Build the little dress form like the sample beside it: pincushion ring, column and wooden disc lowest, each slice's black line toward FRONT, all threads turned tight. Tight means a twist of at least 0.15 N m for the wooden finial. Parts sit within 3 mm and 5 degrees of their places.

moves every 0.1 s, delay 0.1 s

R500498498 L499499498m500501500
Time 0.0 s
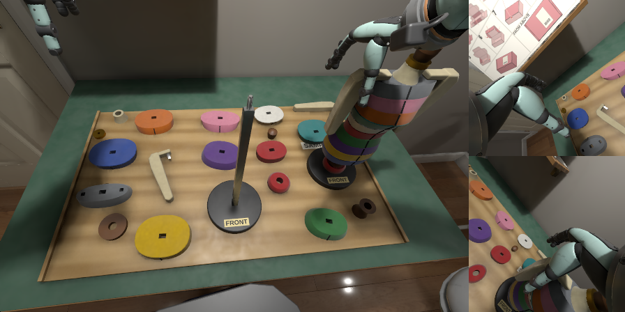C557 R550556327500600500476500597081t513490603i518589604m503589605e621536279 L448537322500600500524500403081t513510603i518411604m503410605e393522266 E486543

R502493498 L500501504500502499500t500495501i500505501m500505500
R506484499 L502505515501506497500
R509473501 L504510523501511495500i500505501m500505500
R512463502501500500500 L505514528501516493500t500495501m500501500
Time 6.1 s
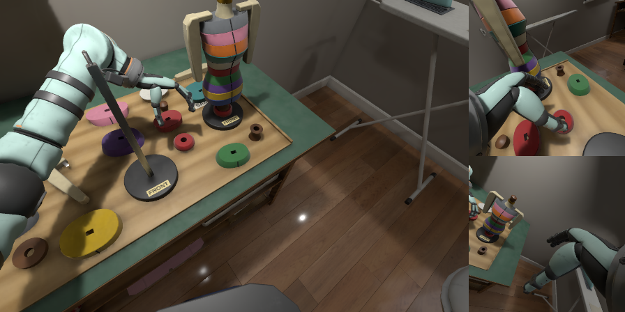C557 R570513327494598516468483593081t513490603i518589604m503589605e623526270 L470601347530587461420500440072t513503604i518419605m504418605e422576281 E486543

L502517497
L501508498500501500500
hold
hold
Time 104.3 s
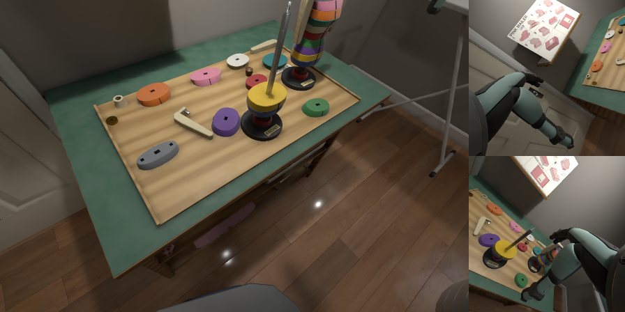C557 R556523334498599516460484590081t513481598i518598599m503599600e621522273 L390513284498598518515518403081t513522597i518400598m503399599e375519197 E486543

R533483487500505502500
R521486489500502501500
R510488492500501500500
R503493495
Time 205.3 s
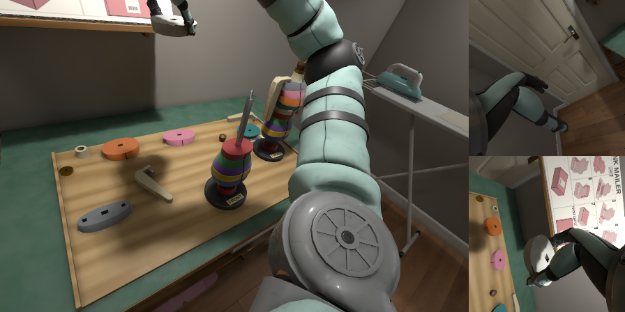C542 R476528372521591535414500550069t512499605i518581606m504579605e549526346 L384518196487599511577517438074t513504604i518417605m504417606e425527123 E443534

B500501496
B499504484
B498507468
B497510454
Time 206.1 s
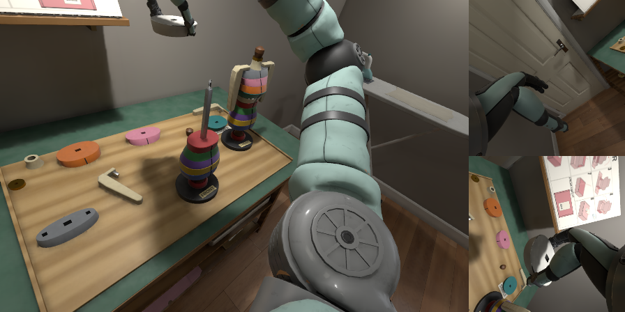C542 R476528372520591535413500549069t512499605i518581606m504579605e550526346 L384518196487599511577517438074t513504604i518417605m504417606e425527123 E443534

B497513442
B498511452
B498508467
B499504484
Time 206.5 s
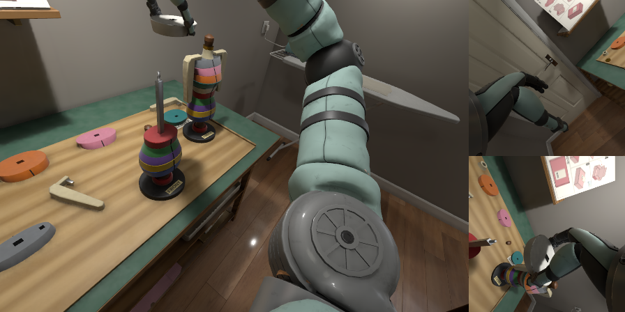C542 R476528372520591535413500549069t512499605i518581606m504579605e551526345 L384518196487599511577517438074t513504604i518417605m504417606e424527125 E443534

Rt501513502m499491500
hold
hold
hold
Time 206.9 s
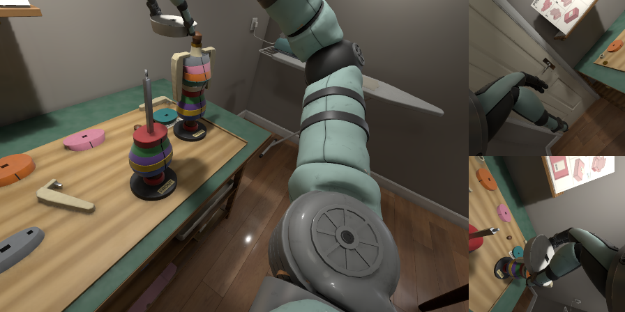C542 R476528372520591535413500549069t513498605i518581606m503579606e549526346 L384518196487599511577517438074t513504604i518417605m504417606e426527123 E443534

hold
R496499490500499500500
R490500482500498500500
R485504474500498500500
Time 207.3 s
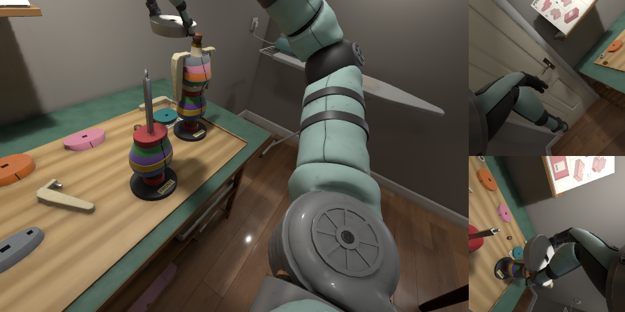C542 R475528370520591535413500549070t513498605i518581606m503579606e549526346 L384518196487599511577517438074t513504604i518417605m504417606e425527123 E443534

R482510470500498500500
R483516474
R487519480t499514501m501491500
R494517489
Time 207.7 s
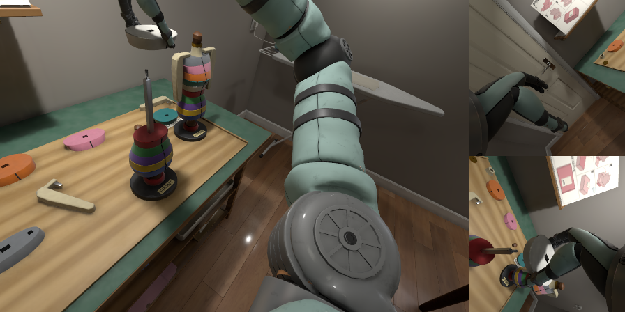C542 R468532361520591536412500547070t513498605i518581606m503579606e544526347 L384518196487599511577517438074t513504604i518417605m504417606e426527123 E443534

R499513497
R501507500
hold
hold
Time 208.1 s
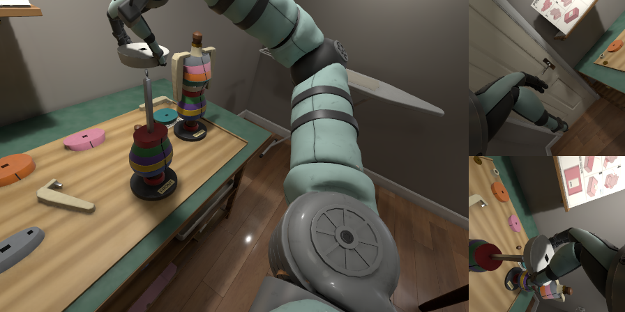C542 R465539357519591536412500547069t513498605i518581606m504579606e544527347 L384518196487599511577517438074t513504604i518417605m504417606e426527123 E443534

R501498499
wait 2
R502498500
hold
R502499500
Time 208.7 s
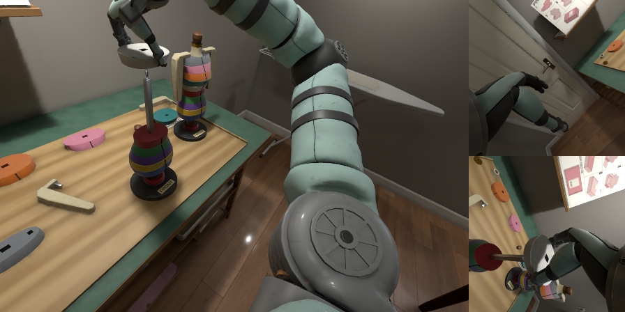C542 R465539357519591536412500547069t513498605i518581606m504579606e544527347 L384518196487599511577517438074t513504604i518417605m504417606e426527123 E443534

hold
hold
R501498499
R501501499501500501500
R502506498503500501500
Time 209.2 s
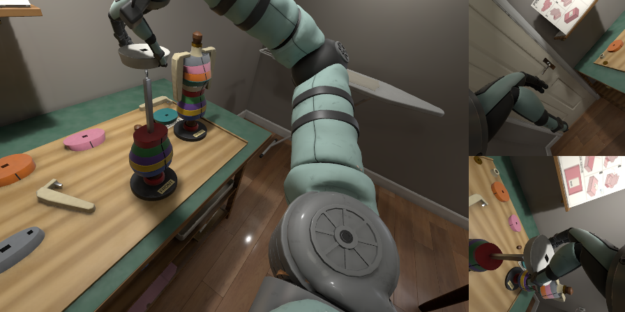C542 R466539357519591536412500547069t513498605i518581606m504579606e544527347 L384518196487599511577517438074t513504604i518417605m504417606e426527123 E443534

R503510498503499501500
R502512498
R501508499t498513501
R501503500
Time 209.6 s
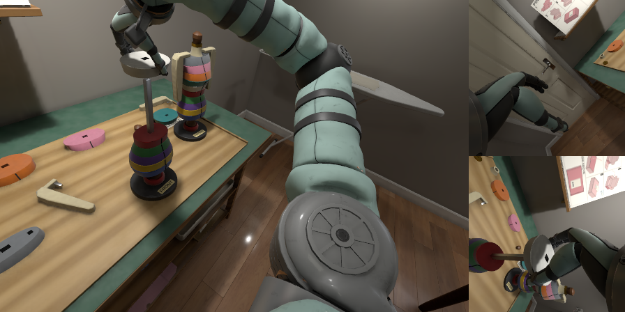C542 R466543357518590539411498546069t513498605i518581606m504579606e546529347 L384518196487599511577517438074t513504604i518417605m504417606e426527123 E443534

hold
hold
R501503499500501500500
R501508499500502500500
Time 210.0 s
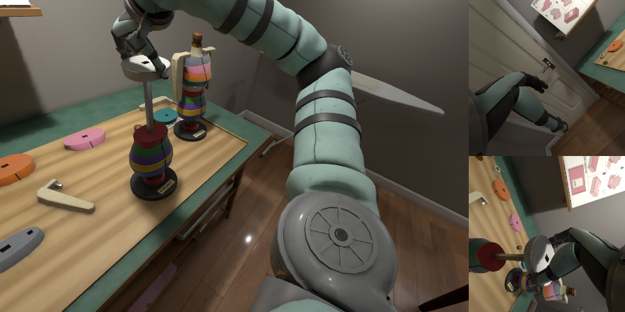C542 R466545356518590539411498546069t512498605i518581606m504579606e547529347 L384518196487599511577517438074t513504604i518417605m504417606e426527123 E443534

R501511499t501513501
R501512500
R501513499502500499500
R501515499504500498500
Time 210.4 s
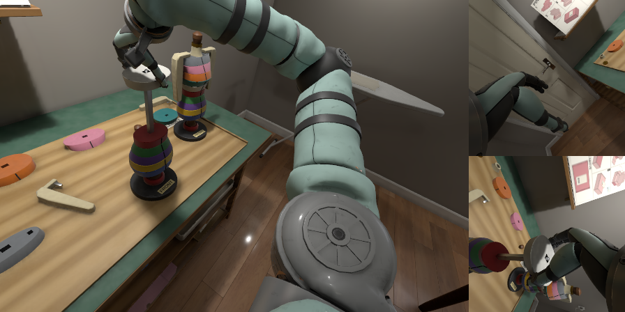C542 R466550356519590539412498547069t512498605i518581606m504579606e547530348 L384518196487599511577517438074t513504604i518417605m504417606e426527123 E443534

R500520499506500497500
R500527498507500496500
R501536498505500497500
R501542499
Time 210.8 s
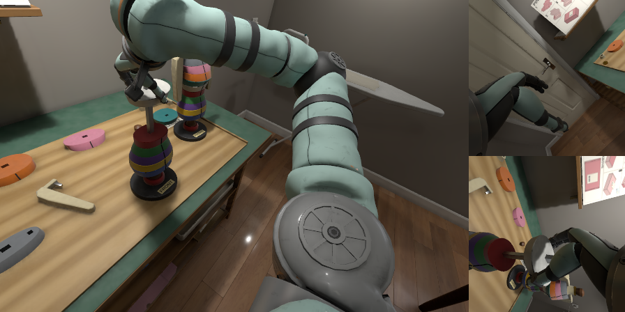C542 R466560356523586546412498547069t512498605i517581606m504579606e546533349 L384518196487599511577517438074t513504604i518417605m504417606e425527123 E443534

R501538499
R501531499
R501522499
R501514499
